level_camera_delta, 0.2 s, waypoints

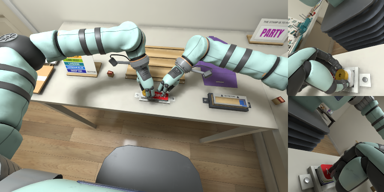R 66 426 218, -25 93 -26, -79 -35 -51, 0, tips 18 37 67, 14 43 105, 5 36 62. L -6 420 224, -1 100 0, -54 0 84, 22, tips 15 -21 105, 20 -57 106, 4 -53 105. Base. Camera 458, -3 90 44, 100 3 0

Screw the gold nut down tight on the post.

R499506500500500499500t500500500i500502500m500500500 L499500501500447499511t500505500i500494500m500491500 B500500500
